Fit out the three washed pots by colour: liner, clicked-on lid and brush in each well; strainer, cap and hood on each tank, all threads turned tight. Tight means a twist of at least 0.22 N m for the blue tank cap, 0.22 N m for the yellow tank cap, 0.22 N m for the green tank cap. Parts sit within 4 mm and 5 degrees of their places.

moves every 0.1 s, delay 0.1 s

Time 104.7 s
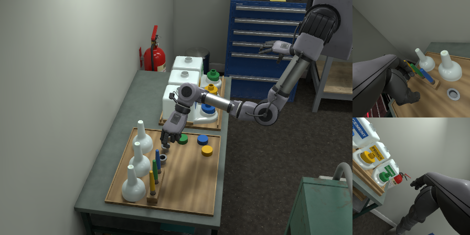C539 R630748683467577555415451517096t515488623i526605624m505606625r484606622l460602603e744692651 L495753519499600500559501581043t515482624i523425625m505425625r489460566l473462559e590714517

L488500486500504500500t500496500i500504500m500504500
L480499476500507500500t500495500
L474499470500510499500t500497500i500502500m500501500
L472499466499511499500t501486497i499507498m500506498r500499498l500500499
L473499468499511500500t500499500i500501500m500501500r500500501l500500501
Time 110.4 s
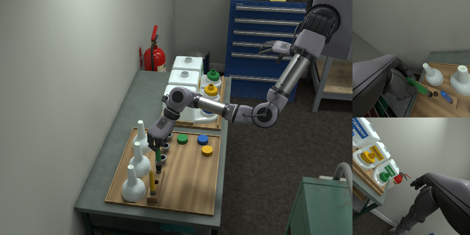C539 R630748683467577555415451517096t515488623i526605624m505606625r484606622l460602603e744692651 L484739500498600499575502566011t515468624i522441626m505444625r488459557l473461553e583702498

L517455503499500500500r500499499
L514464502
L510475501
L505488500
L501496500
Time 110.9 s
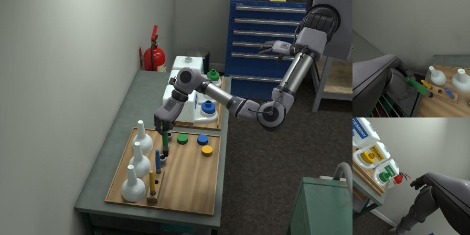C539 R630748683467577555415451517096t515488623i526605624m505606625r484606622l460602603e744692651 L491721501498600498575503566011t515468624i522441626m505444625r488458556l472460551e584693485

hold
hold
B500499500
B500495497
B500489493
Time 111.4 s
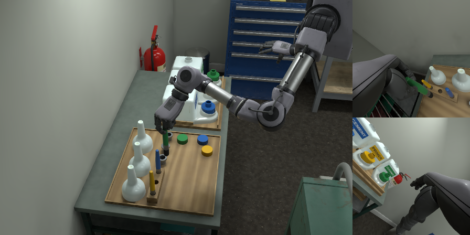C539 R630748683467577555415451517096t515488623i526605624m505606625r484606622l460602603e744692651 L491720501498600498575503566011t515468624i522441626m505444625r488458556l472460551e584692484

B500480488
B501471484
B501462479
B501455475
B501448470
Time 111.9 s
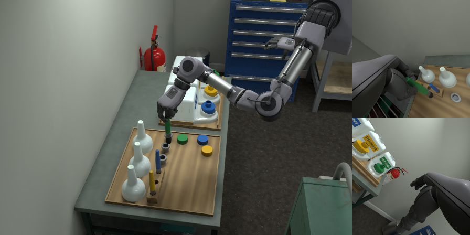C539 R641748697470577557416451522096t515488623i526605624m505606625r484606622l460602603e752692657 L493720522498600498579503562011t515468624i522441626m505444625r488458556l472460551e585692498

B501442467
B501436464
B501432462
B501429459
B500428458
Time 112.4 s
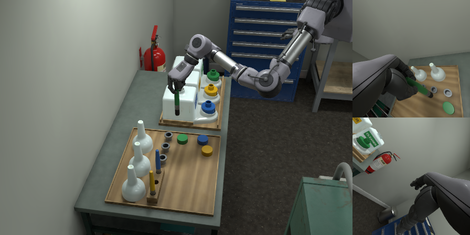C539 R672748726477577560419451532096t515488623i526605624m505606625r484606622l460602603e776692672 L503721571498600498586503551011t515468624i522441626m505444625r488458556l472460551e590693534

B500425457
B500424457
B501426458
B501427459
B500430460
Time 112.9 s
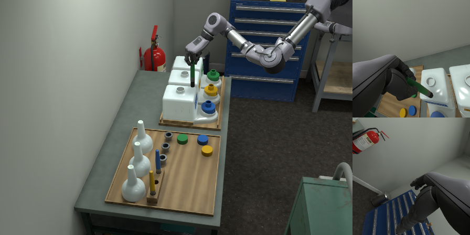C539 R713748755486577563425451544096t515488623i526605624m505606625r484606622l460602603e808692686 L523720628498600499593503538011t515468624i522441626m505444625r488458556l472460551e604693578

B500433462
B500438464
B501443467
B501451472
B501457476
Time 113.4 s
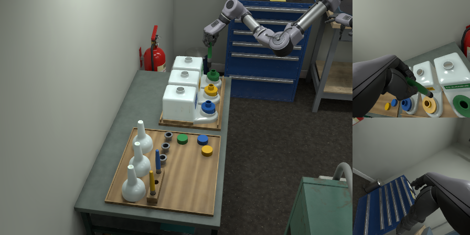C539 R752748775495577564431451553096t515488623i526605624m505606625r484606622l460602603e837692694 L547721673498600499597503526011t515468624i522441626m505444625r488458556l472460551e621693614

B501464479
B501472484
B501481489
Lt502486496i499511496r500499500l500499500 B501490494
hold
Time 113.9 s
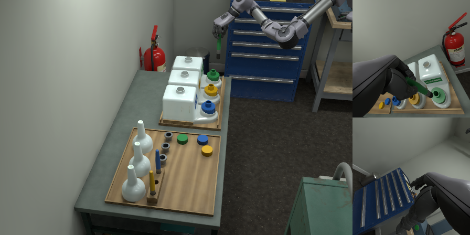C539 R771748782498577564435451557096t515488623i526605624m505606625r484606622l460602603e853692697 L559721693497600499598503520011t515468624i522441626m505444625r488458556l472460551e631693632

hold
hold
hold
hold
hold
L497508500
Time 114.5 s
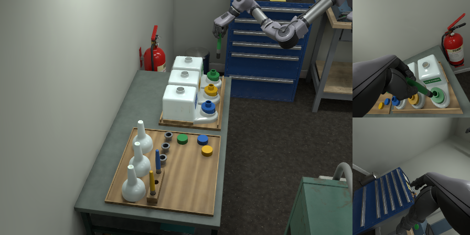C539 R771748782499577564435451558096t515488623i526605624m505606625r484606622l460602603e854692697 L559720694497600499598503519011t515468624i521441626m505444625r488457556l472459551e632693633

L494517500
L491528500
L488532500
L489529500
L492521501
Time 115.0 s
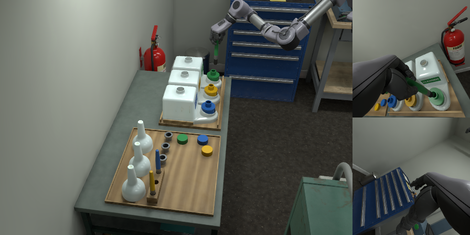C539 R771748782499577564435451558096t515488623i526605624m505606625r484606622l460602603e854692697 L555732694498600499598502519011t515468624i521441626m505444625r488457556l472459551e635697637

L496511500
L499505500
hold
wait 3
L499499499
hold
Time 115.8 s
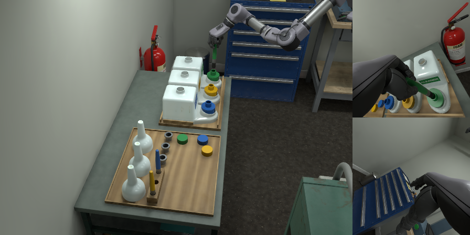C539 R771748783499577564435451558096t515488623i526605624m505606625r484606622l460602603e854692697 L554736694497600499598503519011t515468624i521441626m505444625r488457556l472459551e636700640

hold
hold
L500501500
L500502500
L500505500
L501506500
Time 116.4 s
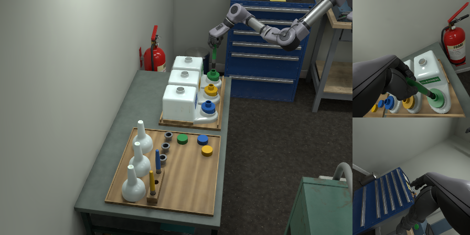C539 R771748783499577564435451558096t515488623i526605624m505606625r484606622l460602603e854692698 L554736694497600499598503519011t515468624i521441626m505444625r488457556l472459551e636700639

L501506500
L501506500500500501500
L500506500
L500507500
L500506500
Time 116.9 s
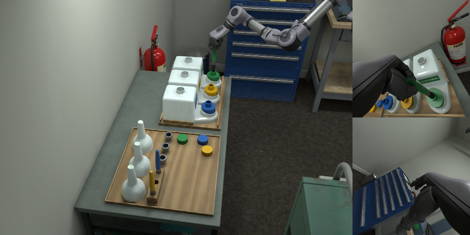C539 R771748783499577564435451558096t515488623i526605624m505606625r484606622l460602603e854692697 L554739694497600499598503519011t515468624i521441626m505444625r488457556l472459551e638701640

L500506500
L500506500
L500506500
L500504500
L500502500
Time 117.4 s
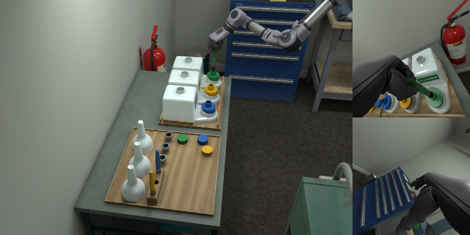C539 R771748783499577564435451558096t515488623i526605624m505606625r484606622l460602603e854692697 L554743694497600499598504519011t515468624i521441626m505444625r488457556l472459551e639702641

hold
hold
L500508500
L500517500
L501524500
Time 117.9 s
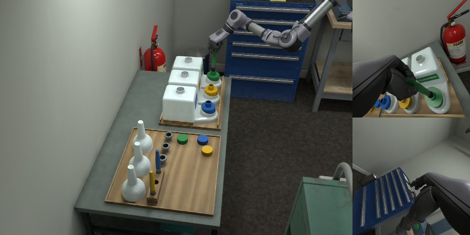C539 R771748782499577564435451558096t515488623i526605624m505606625r484606622l460602603e854692697 L554745693497600499598503520011t515468624i521441626m505444625r488457556l472459551e639703641

L500526500
L500528500
L500527501
L500525500
L500522500
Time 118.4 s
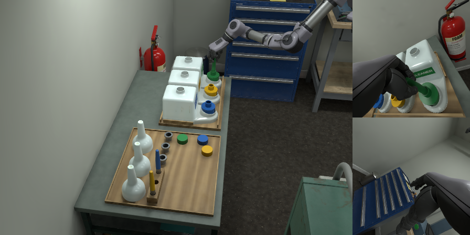C539 R771748782499577564435451558096t515488623i526605624m505606625r484606622l460602603e854692697 L554759694497600499598503519011t515468624i521441626m505444625r488457556l472459551e643707646

L500518500
L500512500
L500506500
hold
Lt503485496i499511496m500504498
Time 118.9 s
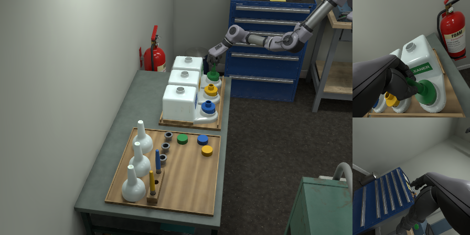C539 R771748782499577564435451558096t515488623i526605624m505606625r484606622l460602603e854692697 L554765694497600499598504519011t515468624i521441626m505444625r488457556l472459551e645709649

hold
Lt502489497i499509497m500503498
Lt500496499i500503499m500501499
Lt499500500i500499500m500499500
Lt500501500
Li500499500m500499500
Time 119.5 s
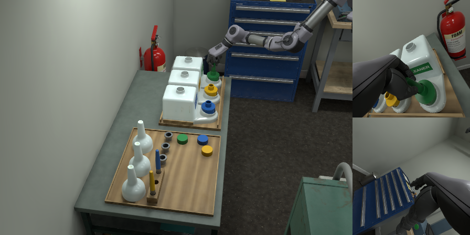C539 R771748783499577564435451558096t515488623i526605624m505606625r484606622l460602603e854692697 L554765694497600499598504519013t515469625i522439626m505443625r488457556l472459551e645709649

Lt500501500m500499500
Lt500503500i500497500m500497500
Lt500507499i501492499m500491500r500501503l500501502
Lm500490500r500502506l501502505
Lt500503500m500493500r500503507l501502506
Li500499500r500502506l500502505
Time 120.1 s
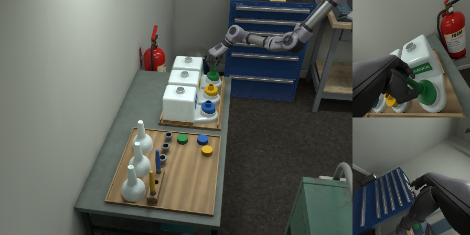C539 R771748783499577564435451558096t515488623i526605624m505606625r484606622l460602603e854692698 L554765694497600499598504519029t515476624i522432625m505433625r488458560l473461554e645709649

Lt500499500r500501504l500501503
Lt500499500l500500502
hold
Lr500500501l500500501
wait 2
L500490500t500502500i500498500m500497500
L500479500
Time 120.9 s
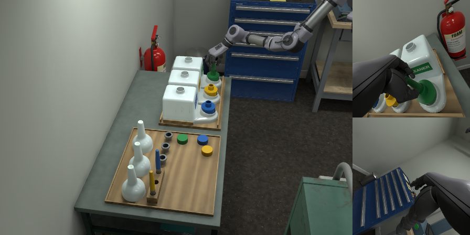C539 R771748783499577564435451558096t515488623i526605624m505606625r484606622l460602603e854692698 L554765694497600499598504519029t515475624i522431625m505432625r489460566l473462559e645709649

L499467499
L498462497
L492467488
L486477477
L480491466
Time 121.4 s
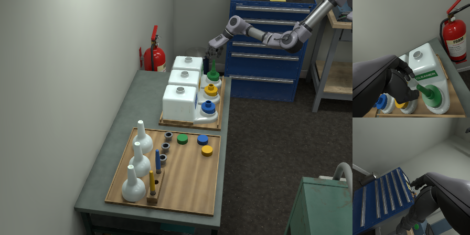C539 R771748783499577564435451558096t515488623i526605624m505606625r484606622l460602603e854692698 L553750692496600499598504519033t515477624i523430625m505429625r489460566l473462559e641704642

L477499462
L479504466
L485504475
L492502488
hold
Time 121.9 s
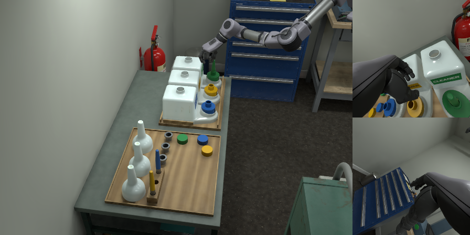C539 R771748782498577564435451558096t515488623i526605624m505606625r484606622l460602603e854692698 L543749676497600499598503519033t515477624i523430625m505429625r489460566l473462559e635695631

L500500500
hold
hold
B499505502
B498512505
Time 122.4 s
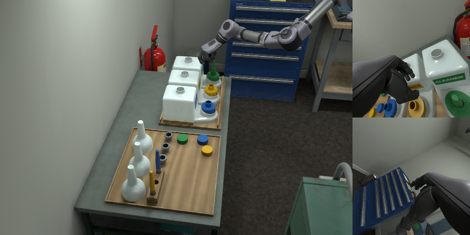C539 R771748782499577564435451558096t515488623i526605624m505606625r484606622l460602603e854692698 L542749675497600499598504519033t515477624i523430625m505429625r489460566l473462559e635694630

B496521508
B494530512
B492538515
B490545519
B488552521
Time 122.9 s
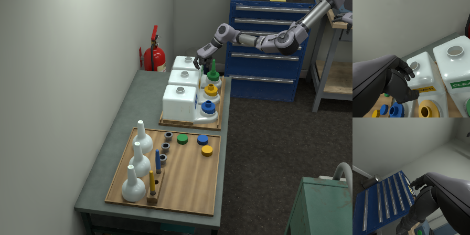C539 R759748775496577564433451555096t515488623i526605624m505606625r484606622l460602603e844692693 L534749660497600499597504523033t515477624i523430625m505429625r489460566l473462559e628694618

B486558524
B485564526
B485567527
B484571529
B483573530
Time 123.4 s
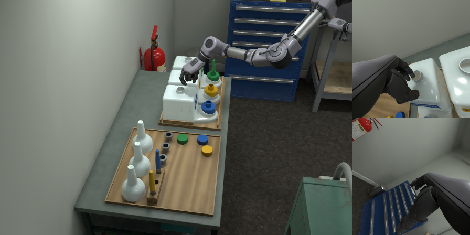C539 R729748754491577563428451550096t515488623i526605624m505606625r484606622l460602603e821692680 L515749620497600499595503531033t515477624i523430625m505429625r489460566l473462559e611694587

B483572529
B484572529
B484571529
B484568528
B485566527
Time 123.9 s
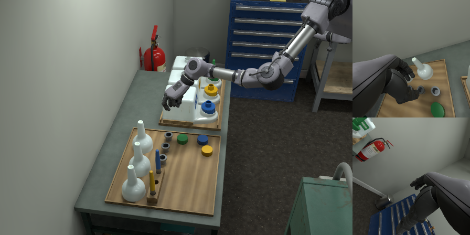C539 R694748724484577562424451542096t515488623i526605624m505606625r484606622l460602603e794692660 L495749569497600498591504541033t515477624i523430625m505429625r489460566l473462559e595694546

B486562525
B487556523
B489550521
B491542518
B493534514
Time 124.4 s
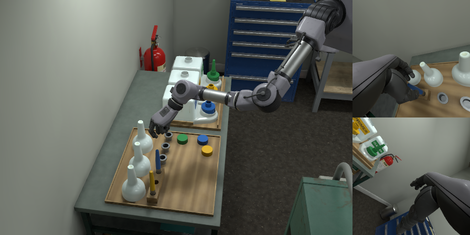C539 R668748697479577560420451535096t515488623i526605624m505606625r484606622l460602603e773692642 L484749524497600498587504549033t515477624i523430625m505429625r489460566l473462559e585694510

B494526510
B496519507
B498510504
hold
hold
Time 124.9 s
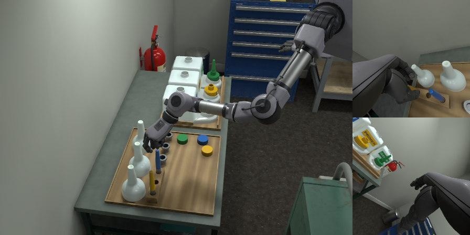C539 R658748685477577560419451532096t515488623i526605624m505606625r484606622l460602603e765692634 L480749506497600498586504552033t515477624i523430625m505429625r489460566l473462559e582694496

hold
hold
hold
L500500499
L499501493
L497502485500501499500
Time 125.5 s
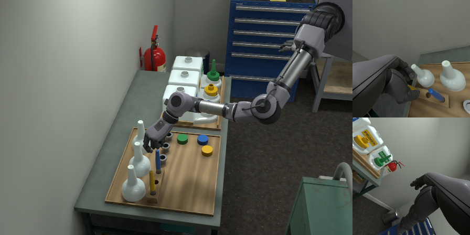C539 R658748686477577560419451532096t515488623i526605624m505606625r484606622l460602603e765692634 L480749507497600498586504552033t515477624i523430625m505429625r489460566l473462559e582694496

L495504474500503499500
L494504466501505499500
L494505462501505499500
L493504464501504499500
L494504471501503499500
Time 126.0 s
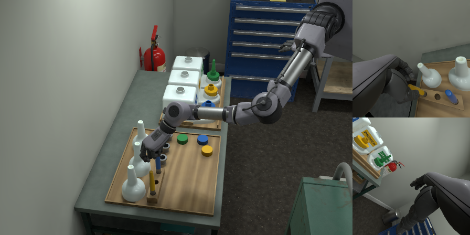C539 R658748686477577560419451532096t515488623i526605624m505606625r484606622l460602603e765692634 L478751493499600499588501547033t515477624i523430625m505429625r489460566l473462559e580689491

L496503480
L499501490
L500501497
hold
hold
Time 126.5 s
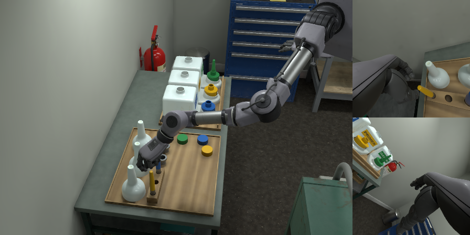C539 R658748686477577560419451532096t515488623i526605624m505606625r484606622l460602603e765692634 L476752484500600500590500544033t515477624i523430625m505429625r489460566l473462559e579686490

hold
hold
hold
L501500501
hold
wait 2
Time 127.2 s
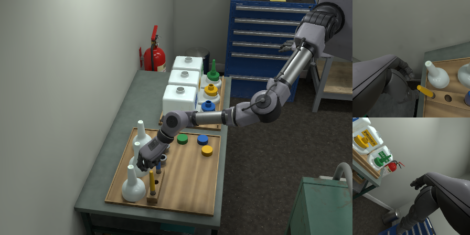C539 R658748686477577560419451532096t515488623i526605624m505606625r484606622l460602603e765692634 L476753485500600500590500544033t515477624i523430625m505429625r489460566l473462559e579686490

L499510500t500498500i500501500m500501500
L499521500
L500531501t501493499i500503500m500503499r500500499l500500499
L500534500t500499500i500501500m500502500r500500501l500500501
L500530500t500496500i500502500m500502500r500500499l500500499
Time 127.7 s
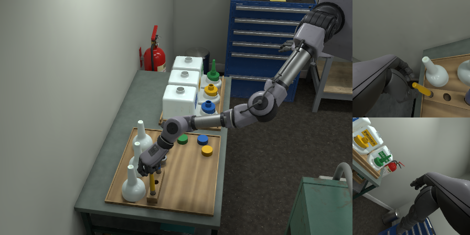C539 R658748686477577560419451532096t515488623i526605624m505606625r484606622l460602603e765692634 L476762484500600500590500544027t515473624i522431625m505431625r489460566l473462559e578691496

L500522501t500502501i500500501m500500501r500500501l500500501
L500511500499500500500i500500501
Li500499500
L500500500t500501500i500500499
hold
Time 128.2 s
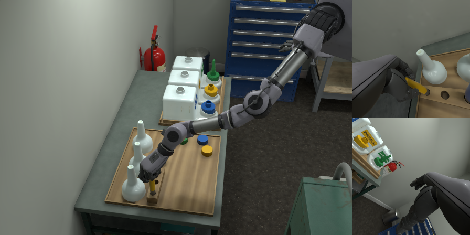C539 R658748686477577560419451532096t515488623i526605624m505606625r484606622l460602603e765692634 L476769485500600500590500544028t515474625i522432626m505431626r489460567l473462560e576695504

hold
hold
L500499499
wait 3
Lt500498500m500502500
Lt500494500i500504501m500506500
hold
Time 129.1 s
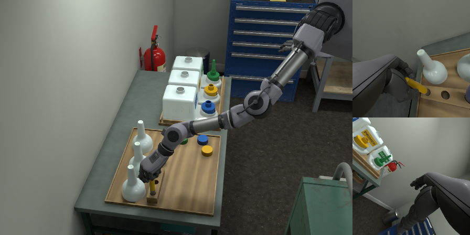C539 R658748686477577560419451532096t515488623i526605624m505606625r484606622l460602603e765692634 L476769484500600500590500544028t515474625i522432625m505432626r489460567l473462560e576695504

Lt500495500i500505500m500506500
Lt500495500i499506500m500506500
Lt500495500i499507500m500506500
Lt500500499i500504500m500506500
Lt500495499i500503499m500502499r500500499l500500499
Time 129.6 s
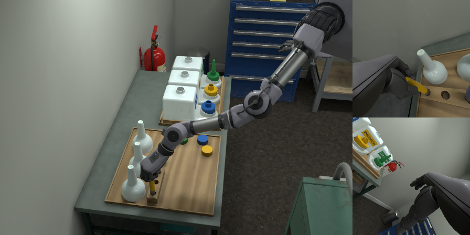C539 R658748686477577560419451532096t515488623i526605624m505606625r484606622l460602603e765692634 L476769484500600500590500544013t515468625i522438626m505440626r489460567l473462560e576695504

Lt501488496i500505497m500503497r500500497l500500498
Lt502482495i500506498m500504497l500500497
L499498499t502487496i500506498m500504498r500500497
L499489499i499507498m500505498r500500497l500500498
L499477500t501489497r500500497l500500498
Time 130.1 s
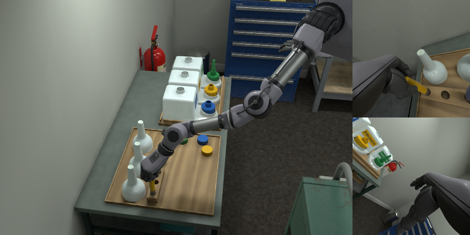C539 R658748686477577560419451532096t515488623i526605624m505606625r484606622l460602603e765692634 L476769484500600500590500544011t515466624i522438626m505441625r489460564l473462557e576695504

L500462501500501500500r500500497l500500498
L499452503500502500500t501488496i499508497r500500497l500500498
L496446512500505500500t501487496m500506497l500500498
L493448522501508499500t502486495i499509497m500507497r500499497l500499498
L491454533501513499500t502484495i499510497l500499498
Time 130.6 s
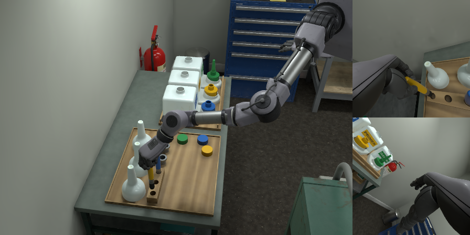C539 R658748686477577560419451532096t515488623i526605624m505606625r484606622l460602603e765692634 L475750486499600499591501542011t515466624i522439625m505441625r489460559l473462554e579685489

L490458539501517499500l500499498
L490465543501520500500r500499499
L490470544501520500500l500499499
L491474546501520500500
L491476549500520500500
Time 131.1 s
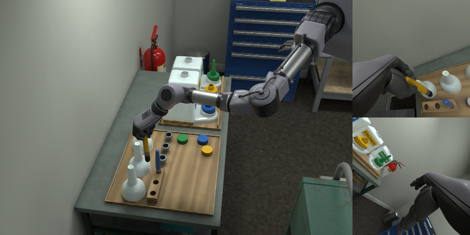C539 R658748686477577560419451532096t515488623i526605624m505606625r484606622l460602603e765692634 L471730505500600500599500514011t515466624i522439626m505441625r488458556l473461552e574676486

L492479550500520500500
L494481552501520499500
L496482552501520499500
L498484551500520500500
L501486552500520500500
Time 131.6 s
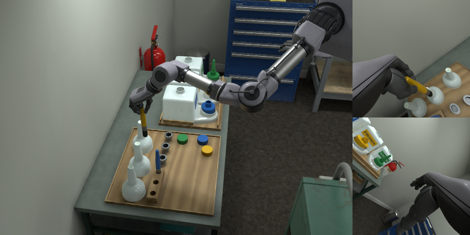C539 R658748686477577560419451532096t515488623i526605624m505606625r484606622l460602603e765692634 L467719531501600501598499478011t515466624i522439626m505441625r488458556l472460551e567683500

L505488552501520500500
L509489551501520500500
L512491552501520500500
L516493552501520500500
L520495550500520500500
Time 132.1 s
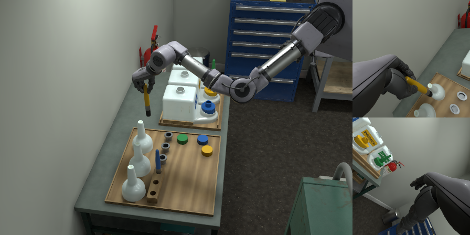C539 R658748686477577560419451532096t515488623i526605624m505606625r484606622l460602603e765692634 L470713558500600501584500446011t515466624i522439626m505441625r488458556l472460551e562688517

L524497548500520500500
L527499548501520500500
L529501545501520500500
L532502545501521500500
L533503543501520500500
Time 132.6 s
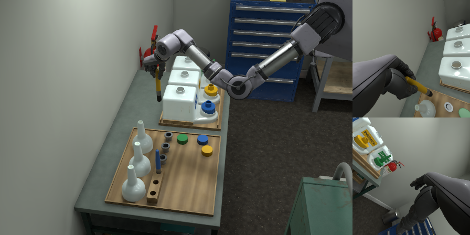C539 R658748686477577560419451532096t515488623i526605624m505606625r484606622l460602603e765692634 L482712583500600501560501420011t515466624i522439626m505441625r488458556l472460551e563694531

L533505541500519500500
L535506541500520499500
L536507541501520499500
L535508540501520500500
L536509539501520500500
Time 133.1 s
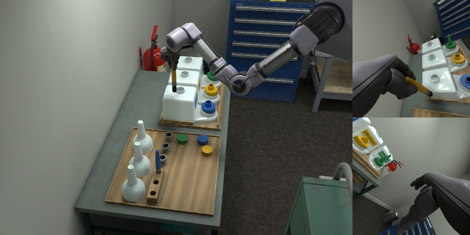C539 R658748686477577560419451532096t515488623i526605624m505606625r484606622l460602603e765692634 L500714604501600502528502404011t515466624i522439626m505441625r488458556l472460551e568700545

L536509540500520500500
L536510539500520500500
L536511539500520500500
L537511538501520500500
L537512539501520500500
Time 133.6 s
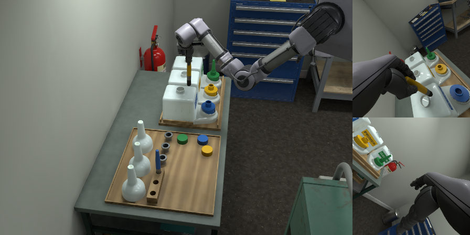C539 R658748686477577560419451532096t515488623i526605624m505606625r484606622l460602603e765692634 L518719624500600502492502400011t515466624i522439626m505441625r488458556l472460551e577704564

L535513537500519500500
L537515538500519500500
L537517538501517500500
L536519537501513500500
L533520534500509500500
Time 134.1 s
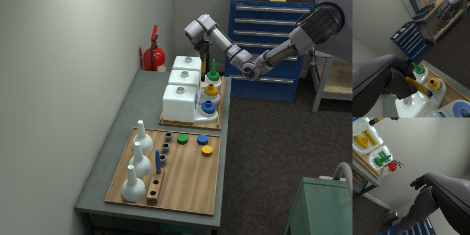C539 R658748686477577560419451532096t515488623i526605624m505606625r484606622l460602603e765692634 L537727645501600503459503409011t515466624i522439626m505441625r488458556l472460551e588703582

L525521525
L516519516500502500500
L506512506
hold
hold
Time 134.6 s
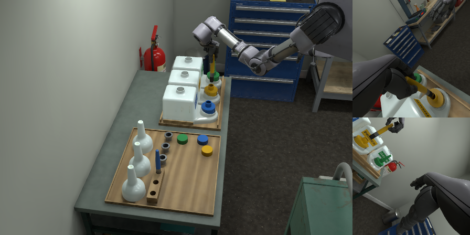C539 R658748686477577560419451532096t515488623i526605624m505606625r484606622l460602603e765692634 L548736656501600503451503413011t515466624i522439626m505441625r488458556l472460551e597702590

hold
L500500500
L500502500
L500504500
L499506499
L499506499
